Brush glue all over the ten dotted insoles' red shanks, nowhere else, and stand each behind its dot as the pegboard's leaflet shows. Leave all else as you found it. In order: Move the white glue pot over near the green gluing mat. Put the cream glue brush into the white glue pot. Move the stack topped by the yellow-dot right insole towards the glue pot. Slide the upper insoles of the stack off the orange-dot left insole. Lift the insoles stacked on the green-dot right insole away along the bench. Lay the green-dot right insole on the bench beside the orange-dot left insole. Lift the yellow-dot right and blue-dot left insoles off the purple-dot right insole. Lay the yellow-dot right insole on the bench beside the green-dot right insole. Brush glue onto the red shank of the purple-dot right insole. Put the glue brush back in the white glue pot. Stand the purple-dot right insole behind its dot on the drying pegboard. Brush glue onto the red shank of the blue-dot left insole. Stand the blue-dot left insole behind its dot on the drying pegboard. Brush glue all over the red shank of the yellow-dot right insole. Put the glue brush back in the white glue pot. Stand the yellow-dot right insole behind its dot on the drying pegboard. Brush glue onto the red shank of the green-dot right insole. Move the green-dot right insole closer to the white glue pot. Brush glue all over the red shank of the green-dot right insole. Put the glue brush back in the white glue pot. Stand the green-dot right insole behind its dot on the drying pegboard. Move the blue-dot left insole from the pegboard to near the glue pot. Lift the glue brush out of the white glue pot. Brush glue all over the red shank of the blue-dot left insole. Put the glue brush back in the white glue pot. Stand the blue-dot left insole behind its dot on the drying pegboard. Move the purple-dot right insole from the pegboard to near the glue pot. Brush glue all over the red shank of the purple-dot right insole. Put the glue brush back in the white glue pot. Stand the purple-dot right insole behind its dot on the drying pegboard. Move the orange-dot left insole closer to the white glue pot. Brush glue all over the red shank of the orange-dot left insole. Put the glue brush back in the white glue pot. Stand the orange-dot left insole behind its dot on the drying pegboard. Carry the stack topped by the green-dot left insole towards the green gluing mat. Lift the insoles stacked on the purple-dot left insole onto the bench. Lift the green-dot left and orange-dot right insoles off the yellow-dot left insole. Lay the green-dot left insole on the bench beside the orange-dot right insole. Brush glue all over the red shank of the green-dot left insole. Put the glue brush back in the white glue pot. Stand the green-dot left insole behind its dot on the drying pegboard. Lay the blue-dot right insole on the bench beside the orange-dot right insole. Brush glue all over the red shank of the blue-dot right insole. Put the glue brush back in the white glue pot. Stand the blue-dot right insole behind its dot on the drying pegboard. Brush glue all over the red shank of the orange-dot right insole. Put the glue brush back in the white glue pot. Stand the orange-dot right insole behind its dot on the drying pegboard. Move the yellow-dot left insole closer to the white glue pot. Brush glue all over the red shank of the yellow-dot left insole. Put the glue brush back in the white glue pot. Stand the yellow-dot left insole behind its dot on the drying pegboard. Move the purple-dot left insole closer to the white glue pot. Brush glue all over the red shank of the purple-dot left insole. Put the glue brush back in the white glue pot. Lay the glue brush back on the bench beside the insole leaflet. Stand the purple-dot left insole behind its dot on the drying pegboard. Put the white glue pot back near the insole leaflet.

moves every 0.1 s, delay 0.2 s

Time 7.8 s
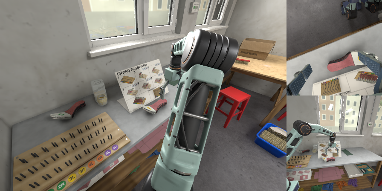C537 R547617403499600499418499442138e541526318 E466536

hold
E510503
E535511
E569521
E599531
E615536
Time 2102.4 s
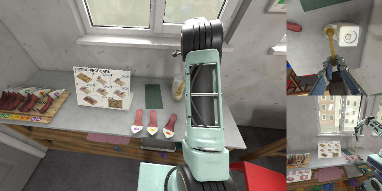C549 R582631410530595503492500600013e542539326 E506549

R499497500
R499497500
R499497500
R500496498
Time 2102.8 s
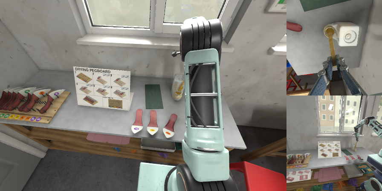C549 R582630410531595503492500600013e541539325 E506549

R503495491502501503500
R509495482505503508500
R515502472506504512500
R518510467507505515500
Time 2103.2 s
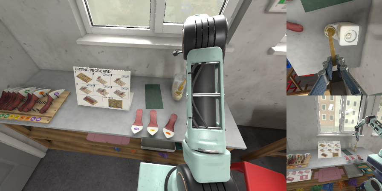C549 R583628407528596504494497600013e542536323 E506549

R518516466507506517500
R519517465506506517500
R519518465506505517500
R519519465506505517500
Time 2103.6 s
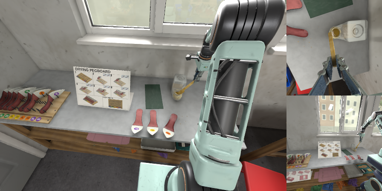C549 R590632395510599512502488599013e553526312 E506549

R519521465505505517500
R518521465504505517500
R518523465504505518500e544510485
R519525464504505518500e547515485
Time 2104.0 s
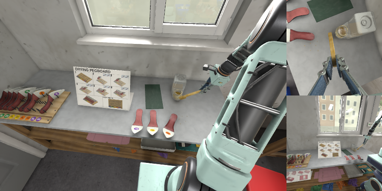C549 R599642378483596522516481597013e568523304 E506549

R520525465503505518500
R519527465502505518500
R519528466502504518500
R519529465502504518500
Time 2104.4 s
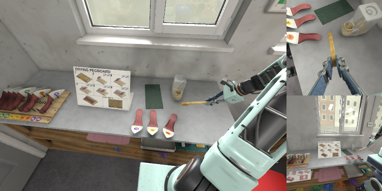C549 R608652363460587529529483594013e588529298 E506549

R518530464502504518500
R518531465502504517500
R519533466501504517500
R518533467500503517500
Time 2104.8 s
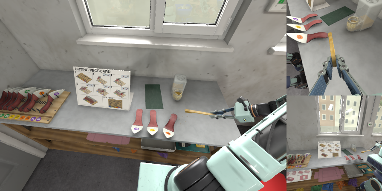C549 R616665347439572534539489592013e608545293 E506549

R513527474500502513500
R508518483500501508500
R504509492
hold
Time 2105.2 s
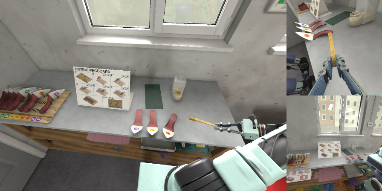C549 R623678335426556537544498590013e623568287 E506549

hold
hold
B500502500
R500500500500500501500 B500506500
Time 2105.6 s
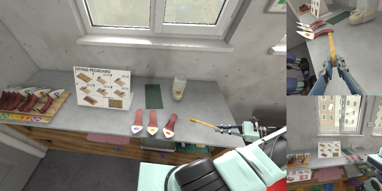C549 R624679334425556537544499590013e625572286 E506549

B500513500
B500520500
R499499500 B499525500
B499529500
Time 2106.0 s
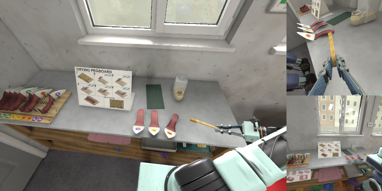C549 R624679334425555537544499590013e626573286 E506549

B500532500
B500533500
B499533500
B499532500
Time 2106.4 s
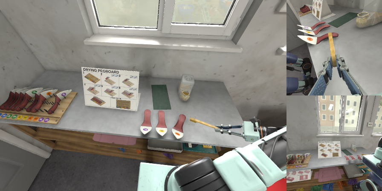C549 R624679334425555537544499590013e627572286 E506549

B500529500
B500525500
B500519500
B500512500
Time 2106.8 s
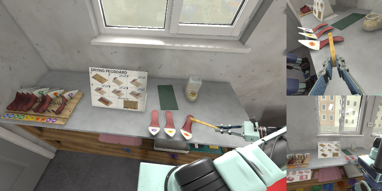C549 R624679334425555537544499590013e626572286 E506549

B500505500
hold
hold
hold
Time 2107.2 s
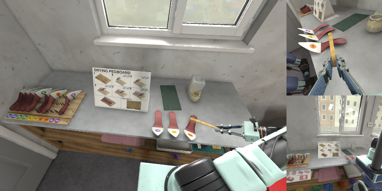C549 R624679334425555537544499590013e625572286 E506549

hold
R502501504498500501500
R504503508495500502500
R506505514491500504500
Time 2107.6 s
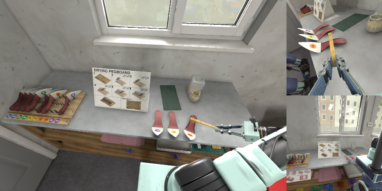C549 R624679334425555537544500590013e625572286 E506549

R508506517489500504500
R507506515491500503500
R505505510494500502500
R502507505497501501500
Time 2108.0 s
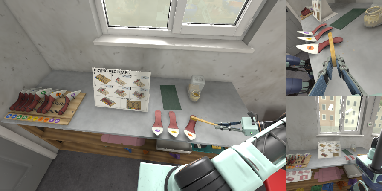C549 R627681340422556529543514589013e624580292 E506549

R501511502
R501510502500500500500
R503506504499500500500
R505504509498500500500
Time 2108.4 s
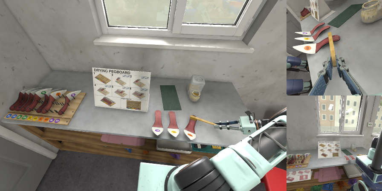C549 R628685342421555527543519588013e624587295 E506549

R507503512497500500500
R508504513497500500500
R509504513
R509504513
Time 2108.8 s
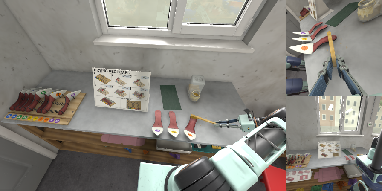C549 R630686346421556524542522588013e623594296 E506549

R507503511501500499500
R499497499502500499500
R491490486503500499500
R486490477
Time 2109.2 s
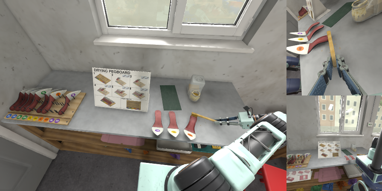C549 R633688351421557524542522588013e622604297 E506549

R485495476501500499500
R492500488
R500503501499499500500
R506505510497499500500
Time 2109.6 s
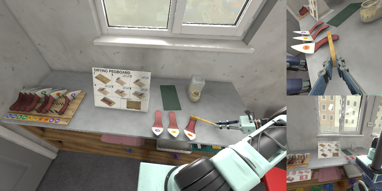C549 R628685342422557527544518588013e623587295 E506549

R508504513497499500500
R509503513498500501500
R509504513498501501500
R508504513500501500500
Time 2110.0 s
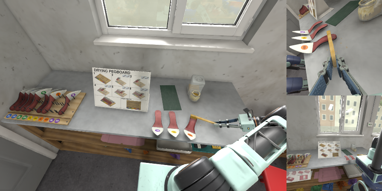C549 R631686346422558523542522588013e623592297 E506549

R507503511501500498500
R500496499502500498500
R491491486503500499500
R486491477
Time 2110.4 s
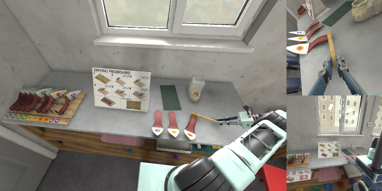C549 R633687351422559523542522588013e622602298 E506549

R485495476
R492500488
R501503502499499500500
R506505510498499500500
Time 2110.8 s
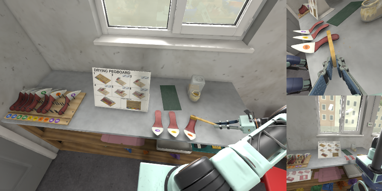C549 R628685342423559525543519588013e623585296 E506549

R508504513497500500500
R508504513
R509504513498500500500
R509504513499500499500
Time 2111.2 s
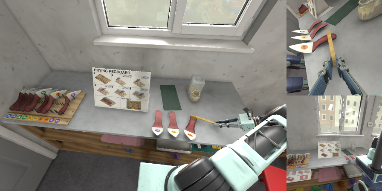C549 R631686346423559522542522588013e622591298 E506549

R507503510501500499500
R499496499503501499500
R492490486503501499500
R486490477502500499500
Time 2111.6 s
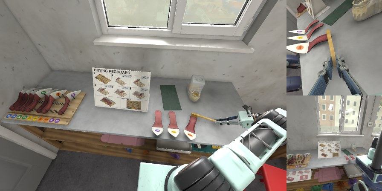C549 R634688351423560521542523588013e621601299 E506549

R485495477501499499500
R492500488
R500504501498499500500
R506505510
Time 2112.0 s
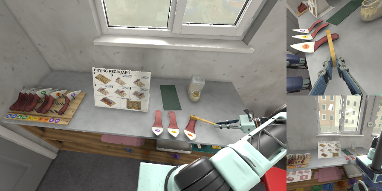C549 R629684343424561525543518588013e622584296 E506549

R508504513497500500500
R509503513
R508504513498500500500
R509505514
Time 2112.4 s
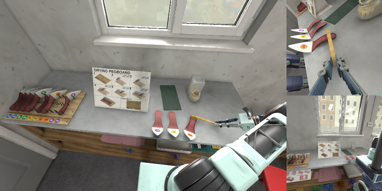C549 R631686346424561521542522588013e622589298 E506549

R508503511501501499500
R499495493503501499500
R490486473503500499500
R486486466508500496500
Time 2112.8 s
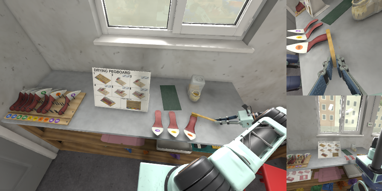C549 R633687351424562521542522588013e621598299 E506549

R485493467516499491500
R485498468522499489500
R489499476517499492500
R496499489507500497500
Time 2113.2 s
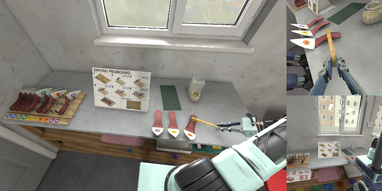C549 R628683337430564533544501590013e623575292 E506549

hold
R500500501500499500500
R500500500
R499494500
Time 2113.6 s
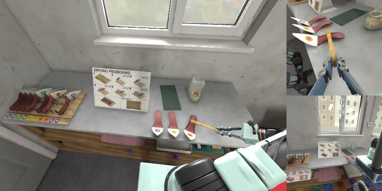C549 R626683332434563540544489589013e624568283 E506549

R499485501
R500476511499499495500
R500471526498496489500
R499469537497494485500
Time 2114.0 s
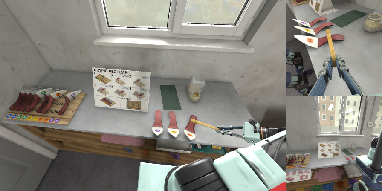C549 R626678333434564540543488589013e623565283 E506549

R500469541496494483500
R500469540496494483500
R500469541496493484500
R500469541496493484500
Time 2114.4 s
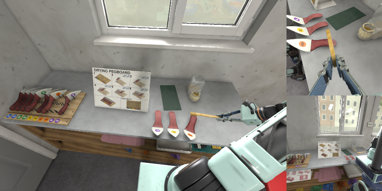C549 R625665349448579532532484593013e611549292 E506549

R500470541496493484500
R500469541495493484500
R499469541494493484500
R499469540494492484500
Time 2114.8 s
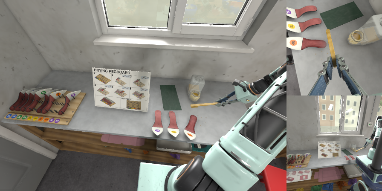C549 R625651367466592521517484597013e596539302 E506549

R500469540494492485500
R500469541493492485500
R500471540493492485500
R500475534494493488500
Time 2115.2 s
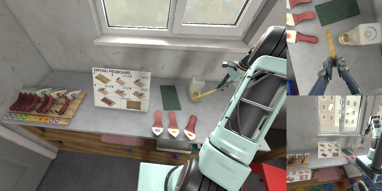C549 R625637385487599510502491600013e583538312 E506549

R500482524495495491500
R500491513
R500496505500499498500
hold
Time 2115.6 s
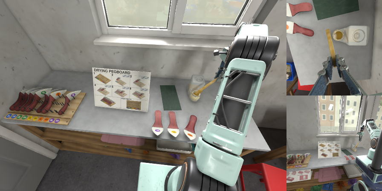C549 R624628398503600500492500600013e576546323 E506549

R500500500500500500500
hold
hold
R499500503500500497500
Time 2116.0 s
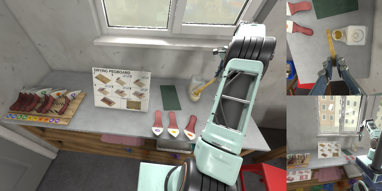C549 R624627398504600500492500600013e575546324 E506549

R498500509501500493500
R495500515501500488500
R495499519501500483500
R494502519501500484500
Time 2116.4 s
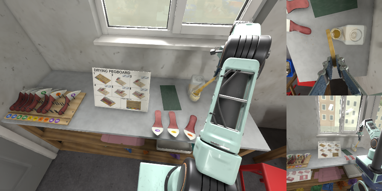C549 R624628401511599501492500600013e573546324 E506549

R494509514501499487500
R496518508501499492500
R497522503
R499524501500500502500
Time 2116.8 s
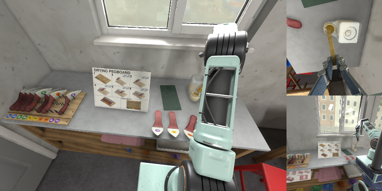C549 R621630408532595503491500600013e562546328 E506549

R500524500500500505500
R502523500500500506500
R504521500500500507500
R504519501500500507500
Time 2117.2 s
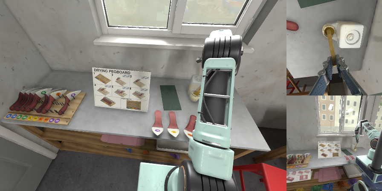C549 R621641408529596503491500600013e562549330 E506549

R506516500499500507500
R507512500499500507500
R508511500500500508500
R509510501500500508500
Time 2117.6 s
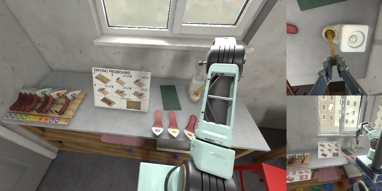C549 R623648408519598501491500600013e569556332 E506549

R509509501500500508500
R508509501500500507500
R508508500500500506500
R505505500500500504500
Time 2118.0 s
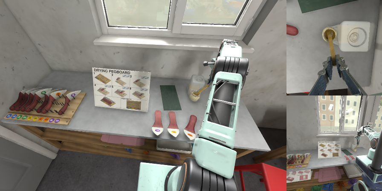C549 R627653409507600501491500600013e578567332 E506549

R502502500500500502527
hold
hold
hold
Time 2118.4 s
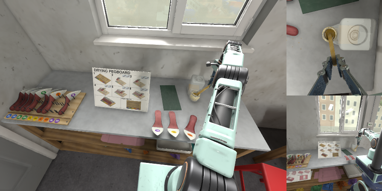C549 R628654409501600501491500600020e584575333 E506549

hold
hold
hold
hold
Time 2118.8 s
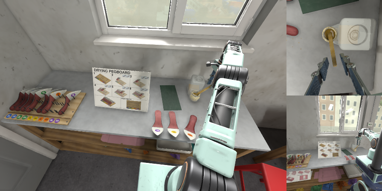C549 R628654409501600501491500600040e584575333 E506549

hold
R500494500
R499485500500500500488
R498481494501500501500
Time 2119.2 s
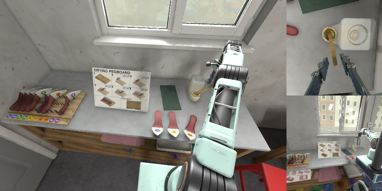C549 R628654409501600501491500600040e583575332 E506549

R494483485504499505500
R492484478505499507500
R490487473507499509500
R487495466509498512500
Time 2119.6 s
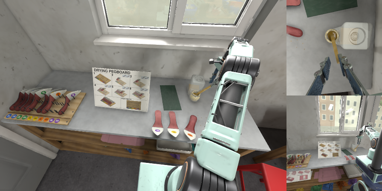C549 R627647404497600504491495599028e583564329 E506549

R484500457511498514500
R482504450513498516500
R479507444514497518500
R478512441515497520500
